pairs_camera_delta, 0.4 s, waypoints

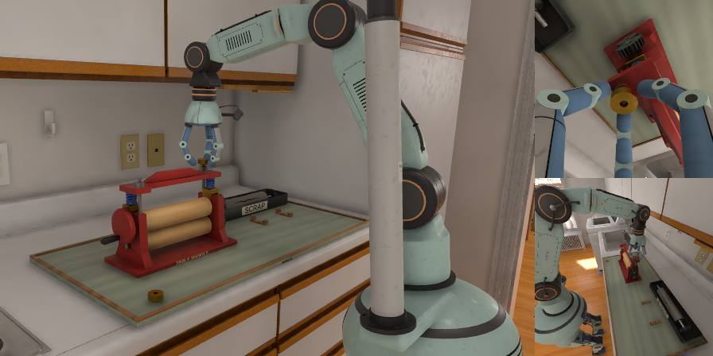R -161 -46 1168, -3 98 20, -18 19 -97, 35, tips 0 -25 146, 22 12 146, -22 13 146. Base. Camera 426, 4 -98 -21

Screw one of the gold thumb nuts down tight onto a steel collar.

position x=+0 y=+0 z=+0 rotation rx=+1.8 ry=-49.8 rz=-9.9 grip=-9 thumb thumb_x=+0 thumb_y=+5 thumb_z=+0 index index_x=-4 index_y=-2 index_z=+0 middle middle_x=+3 middle_y=-2 middle_z=+0
